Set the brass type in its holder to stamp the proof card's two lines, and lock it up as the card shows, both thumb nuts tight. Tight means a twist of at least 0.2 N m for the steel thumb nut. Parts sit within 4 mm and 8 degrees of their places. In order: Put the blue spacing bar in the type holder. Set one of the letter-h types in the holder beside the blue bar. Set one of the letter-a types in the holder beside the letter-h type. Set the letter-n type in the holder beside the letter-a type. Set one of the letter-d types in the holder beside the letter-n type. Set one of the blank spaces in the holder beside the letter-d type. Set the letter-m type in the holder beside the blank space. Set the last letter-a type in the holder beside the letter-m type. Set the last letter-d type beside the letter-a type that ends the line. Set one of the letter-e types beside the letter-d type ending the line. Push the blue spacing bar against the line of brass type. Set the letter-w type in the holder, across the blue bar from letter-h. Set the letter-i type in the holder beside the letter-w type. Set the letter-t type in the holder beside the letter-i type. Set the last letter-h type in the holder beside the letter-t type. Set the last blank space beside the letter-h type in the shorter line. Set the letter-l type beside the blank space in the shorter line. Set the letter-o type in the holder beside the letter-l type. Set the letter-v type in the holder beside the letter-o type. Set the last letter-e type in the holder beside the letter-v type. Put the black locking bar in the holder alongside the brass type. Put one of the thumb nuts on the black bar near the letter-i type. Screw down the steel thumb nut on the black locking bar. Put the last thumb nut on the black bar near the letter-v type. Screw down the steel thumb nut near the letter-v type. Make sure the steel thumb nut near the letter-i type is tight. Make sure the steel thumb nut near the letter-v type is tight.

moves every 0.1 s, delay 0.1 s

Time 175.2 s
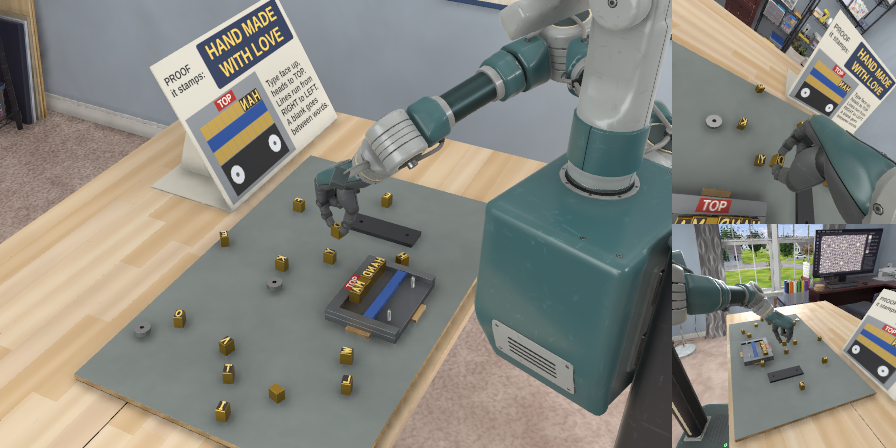C535 R499698531499600502426498567006t515531624i516560625m506545564r490542557l478541552e590627552

R507500445500490500500e482498498
R507501445500489500500
R507506446500489499500
R506510455500491500500
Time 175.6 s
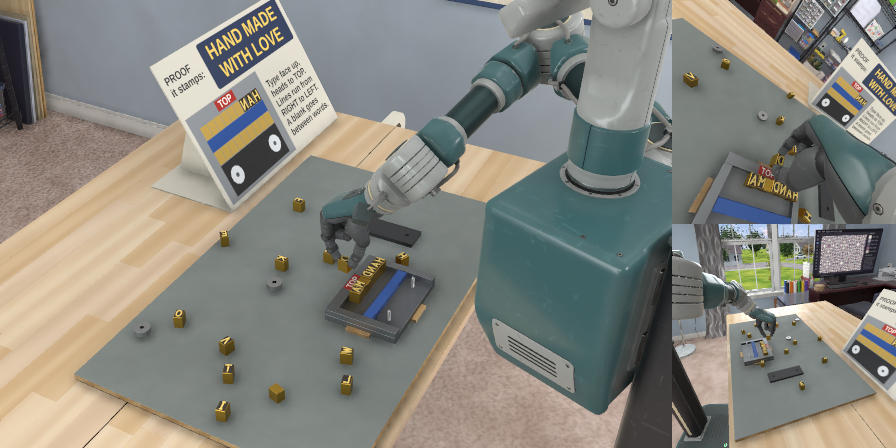C535 R502699509498600502417497556006t515531624i516560625m506545564r490542557l478541552e582627551

R504516470500493500500
R502515485
R501508495499498499500
hold
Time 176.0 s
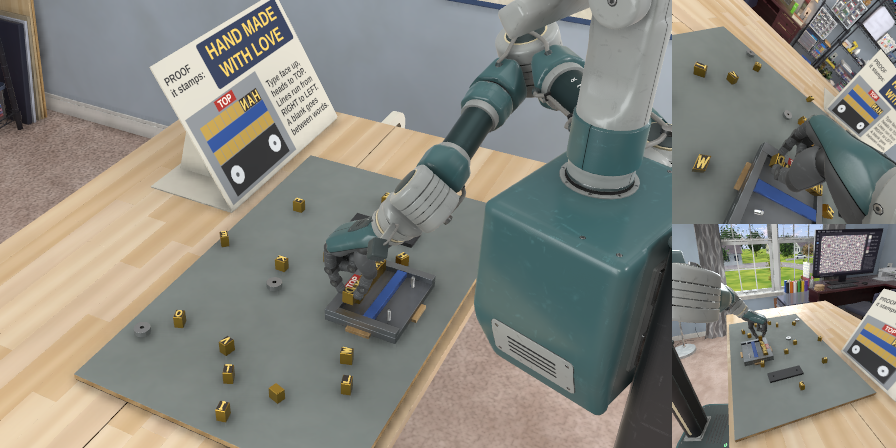C535 R504705499498600502413498549006t515531624i516560625m506545564r490542557l478541552e575632549

R500499499500500500500
hold
hold
R501504502
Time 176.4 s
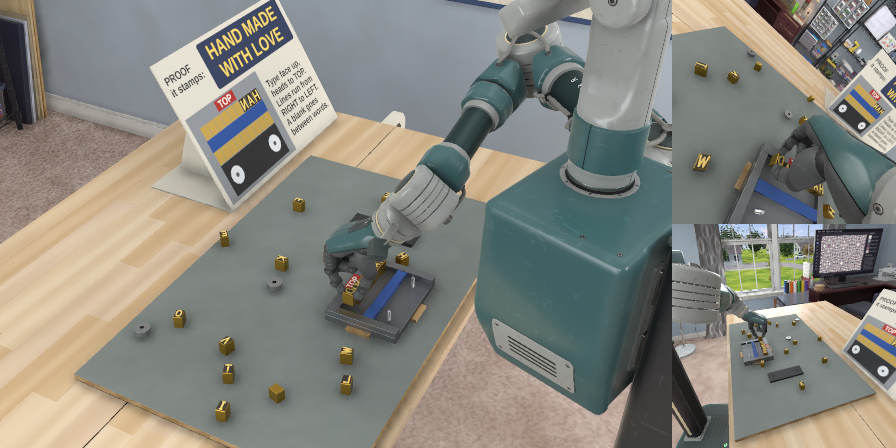C535 R504705499499600502412498548006t515531624i516560625m506545564r490542557l478541552e575632549

R502508504501500500500
R502509504
R501507501
R501504500
